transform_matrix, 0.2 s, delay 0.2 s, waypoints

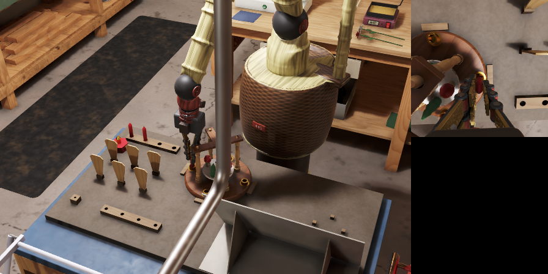R 557 -27 99, -1 0 -100, 27 -96 0, 11. Base. Camera 1538 907 1245, -59 -52 -62, -65 76 -3
matrix: 0.962 0.274 -0.006 0.557 0.274 -0.962 0.001 -0.027 -0.005 -0.002 -1.000 0.099; gripper: 0.011
base: 0.000 0.000 0.000

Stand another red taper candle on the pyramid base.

matrix: 0.962 0.274 -0.004 0.557 0.274 -0.962 0.002 -0.027 -0.003 -0.003 -1.000 0.099; gripper: 0.024
base: 0.000 0.001 0.000
